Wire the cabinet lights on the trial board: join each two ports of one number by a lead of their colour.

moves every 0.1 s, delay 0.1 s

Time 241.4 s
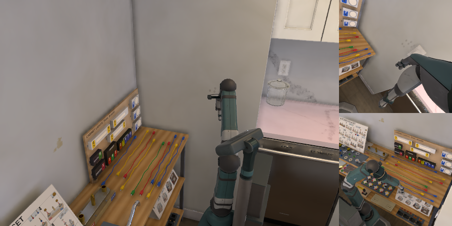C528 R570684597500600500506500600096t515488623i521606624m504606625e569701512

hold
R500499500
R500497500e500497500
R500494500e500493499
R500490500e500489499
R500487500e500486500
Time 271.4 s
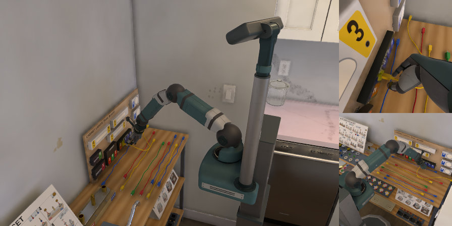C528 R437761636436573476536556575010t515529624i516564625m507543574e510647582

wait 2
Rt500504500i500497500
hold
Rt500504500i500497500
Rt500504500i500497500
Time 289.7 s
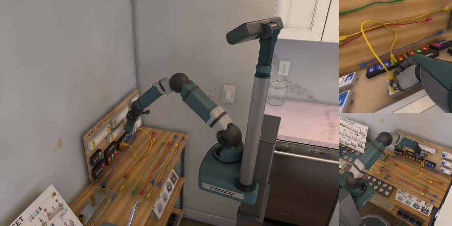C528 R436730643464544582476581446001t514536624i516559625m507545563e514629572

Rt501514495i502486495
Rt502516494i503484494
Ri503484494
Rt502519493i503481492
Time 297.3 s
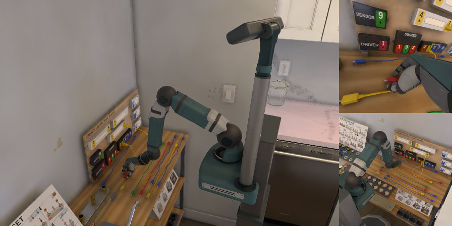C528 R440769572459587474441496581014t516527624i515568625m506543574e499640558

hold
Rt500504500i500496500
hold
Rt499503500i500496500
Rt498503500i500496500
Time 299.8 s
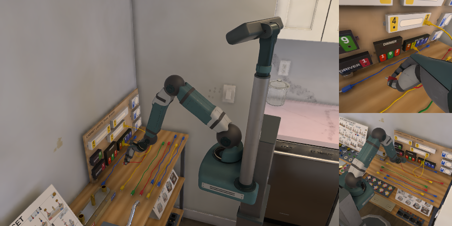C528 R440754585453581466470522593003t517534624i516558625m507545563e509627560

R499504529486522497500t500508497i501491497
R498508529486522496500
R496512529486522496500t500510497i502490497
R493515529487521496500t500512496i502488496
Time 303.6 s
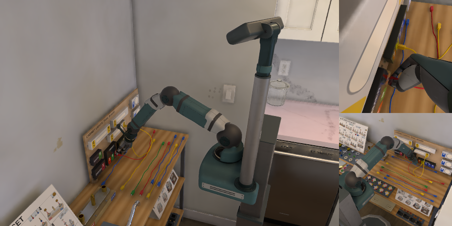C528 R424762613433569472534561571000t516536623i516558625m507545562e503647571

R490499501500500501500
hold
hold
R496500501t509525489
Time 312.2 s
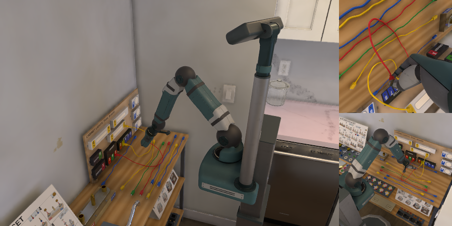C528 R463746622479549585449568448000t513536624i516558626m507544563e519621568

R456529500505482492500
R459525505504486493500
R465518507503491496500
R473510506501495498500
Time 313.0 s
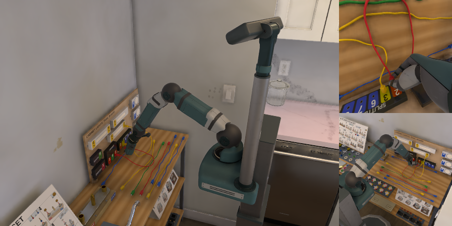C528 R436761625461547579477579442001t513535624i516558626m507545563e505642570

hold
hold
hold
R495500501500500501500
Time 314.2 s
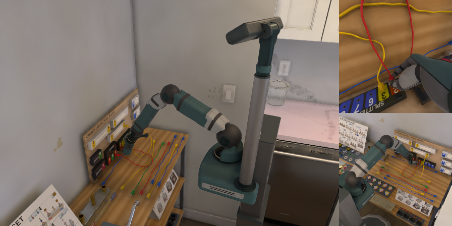C528 R432760626461546580475578443002t514535625i516558626m507545562e504644570

R494499502
R494499502t500511496i501489496
R494499502t500513496i501487496
R496499502t500510497i501490497
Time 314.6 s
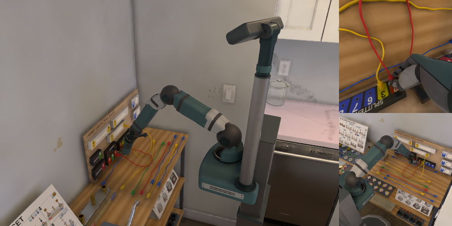C528 R431760626461546580475578443001t514535625i516558626m507545562e503645570

Rt501511497i502488496
Rt502513496i503486495
Rt502515495i503484494
Rt502517494i503483493
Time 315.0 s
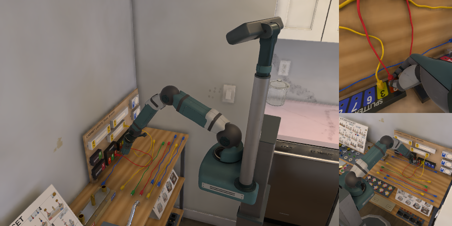C528 R430760627461546579475578442001t514535625i517557626m507545562e503645570

Rt502519493i502482492
Rt502520493i502481492
Rt502519493
Rt503522491i504478490
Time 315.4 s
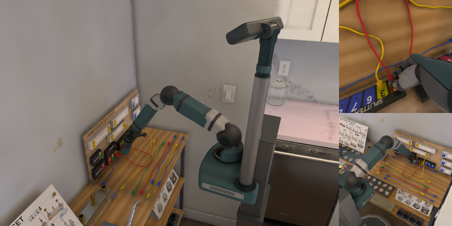C528 R430760627461546580475578442001t513535624i516557626m507545562e503645570

R498500500t504529488i504472486
R496500500500500500500t505529487i506471485
R494500502t505530487
R493499503
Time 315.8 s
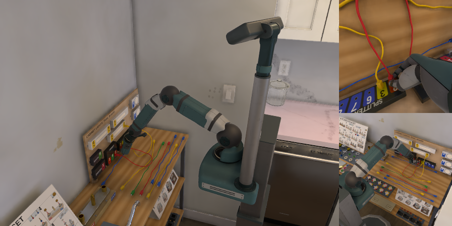C528 R429760627461546579475578442000t514536624i516557625m507545562e503646570

R492499504
R492498504
R492498504
R493499503
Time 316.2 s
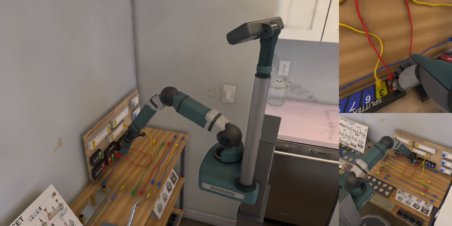C528 R428760627461547579476578442000t515536624i516557625m507545562e502647571

R497499502
R500500501
R500500500t502530486i506471485
hold
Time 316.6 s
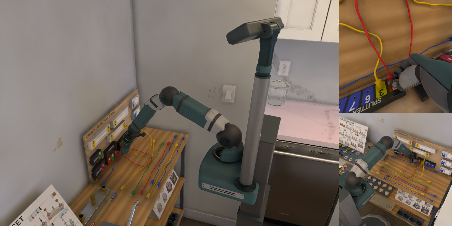C528 R428760627461547579475578442000t515536624i516557625m507545562e503646570

hold
Rt501516495i503484494
Rt501500500i500499500
Rt500498500i499502500
Rt500496500i499504500
Rt500491499i500510499m500500502
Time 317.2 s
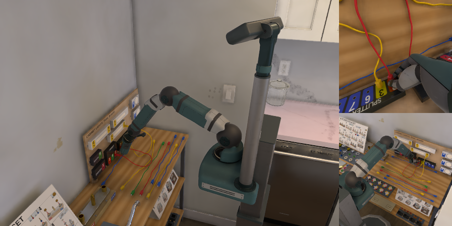C528 R428760627461546579475578442004t515533625i516559626m507545562e503646570

Rt500491499i499511499m500497504
Rt500495500i499511500m500500505
Ri499507500m500500506
Rm500500506
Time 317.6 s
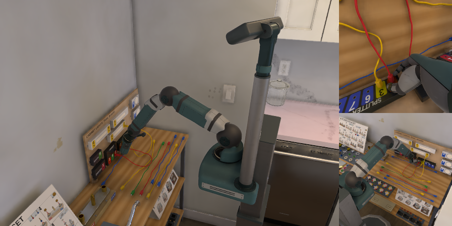C528 R428760627461546579475578442016t515525624i515568625m507543566e503646570

R500500499i500501500m499500506
R503498496i500497501
R508495490500500500500i500496501
R512491485498502501500i500496500m500500501
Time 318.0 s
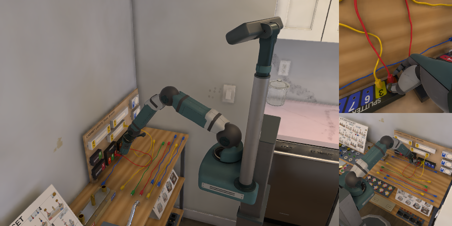C528 R428760626460546579475578442018t515525625i515572625m506544573e503645570

R514486480496506503500
R513483477493511506500
R510483476489517508500
R505485475487520510500
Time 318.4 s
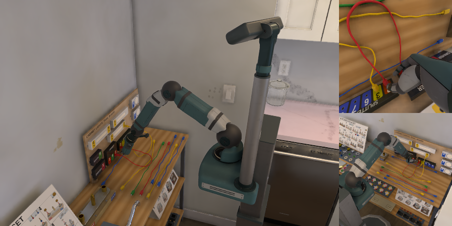C528 R434754617467550580463571440016t515525625i515568625m506544574e506634565

R499488475486521511500
R496493475485521510500
R494496476484522510500
R493498476484522510500
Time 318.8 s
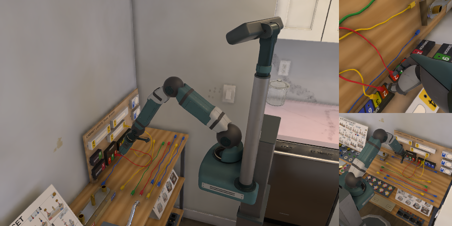C528 R435750607481561577438553443016t515525625i515568625m506544574e507630561

R492499477484521511500
R492500479484521510500
R493500480483521510500
R493500481483521510500
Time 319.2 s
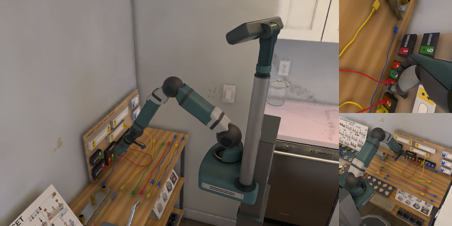C528 R432750596494578563412526459016t515525625i515568625m506544574e506628557

R493500480483520510500
R493500481483520510500
R494501482483520510500
R494501482482520510500
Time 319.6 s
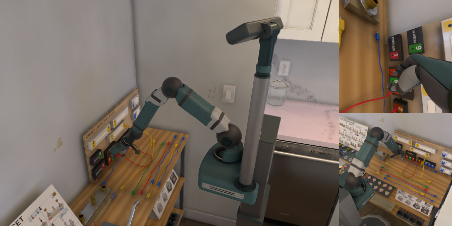C528 R429751588497591542401504485016t515525625i515568625m506544574e505628554

R494501482482520509500
R493501482481519509500
R493501482481519509500
R494501481481519509500
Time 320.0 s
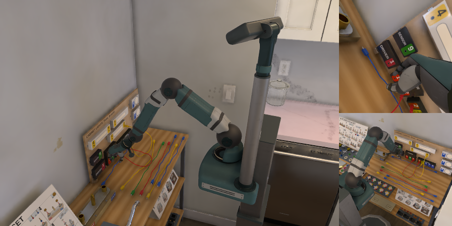C528 R426751579492598518402489515016t515525625i515568625m506544574e504629552

R493502481481519510500
R493503480480518510500
R493504480480518509500
R491506479480517509500
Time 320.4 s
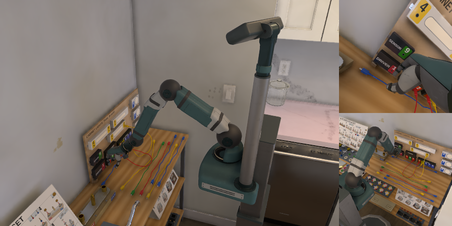C528 R422752571481598496411484542016t515525625i515568625m506544574e503630551

R490508478479517509500
R490513480480516508500
R491516484483513507500
R494519489487510505500
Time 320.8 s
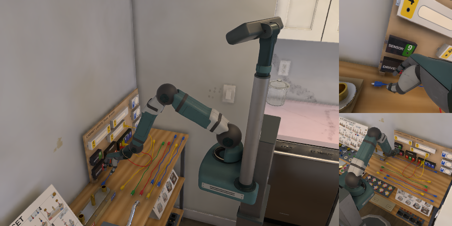C528 R417757561463589472428491569016t515525625i515568625m506544574e497637548

R496518494492506503500
R497513497
R499506499499501500500
hold
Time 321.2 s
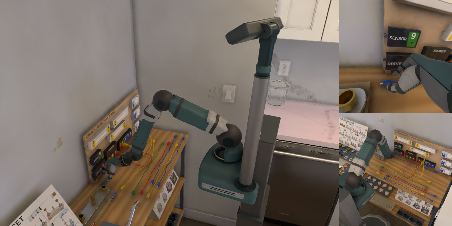C528 R415763558457584467434496575016t515525625i515568625m506544574e495642547

R501499500500500500500
hold
R500500500
hold
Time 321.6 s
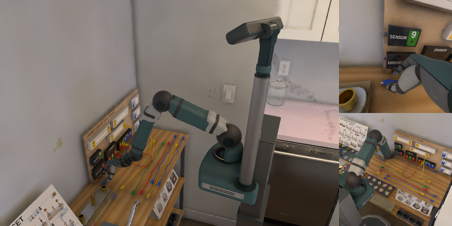C528 R415763558457584467434496575016t515525625i515568625m506544574e495642547

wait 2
R496505498
R492511496500499500500
R492514496
R495513497500499500500
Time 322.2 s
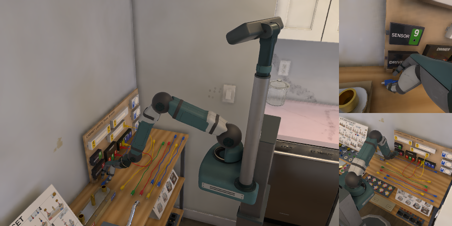C528 R413765557457584466433496574016t515525625i515568625m506544574e493644547

R498511499
R499508500
hold
R500504500
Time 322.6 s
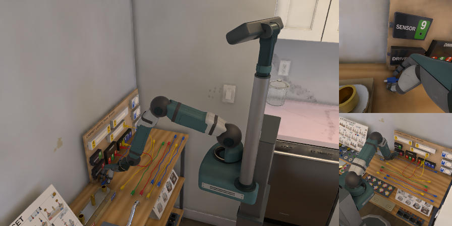C528 R412769556457584466433496574015t516526624i515568625m506544574e492649547

Rt499500500
hold
Rt499504500i500495500
hold
Rt499504500i500495500
Rt498504500i500495500
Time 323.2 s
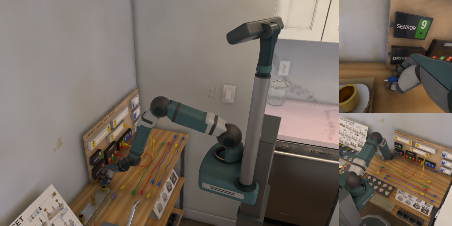C528 R412770556457584466433496574011t517528624i515565625m506544574e492649547

Rt498504500i500495500
Rt498505500i501494500
Rt498506500i501494500
Rt498502499i500498499
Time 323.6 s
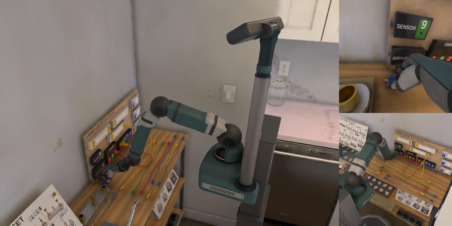C528 R412770556457584466433496574006t517530625i516559626m506544574e492649547

Rt499508497i501493497m500500499
Rt499515495i502487495m500500497
Rt500520493i503484493
Rt499519494m500500497
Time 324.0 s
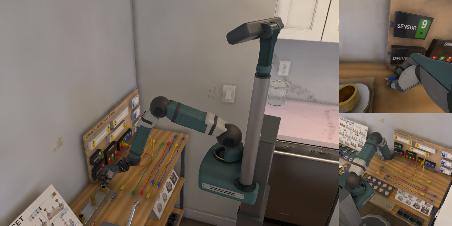C528 R412770556457584466433496574003t518532624i516556625m506544573e492649547

R500500502t499518494m500500497
R500492502i503485494m500500497
R502482503t498515495i502487495m500500497
R512472509500502500500t499509497i501492497m500500497
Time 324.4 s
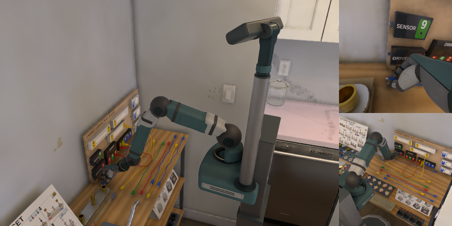C528 R412768557457584466433496574002t517533624i517556625m506544569e493646547

R522467518499505500500t499507498i500494498m500500497
R533469527498508500500t499508498i501493498m500500497
R541473533498510499500t500511497i502491497m500500497
R546477536497511499500t500512496i502489496
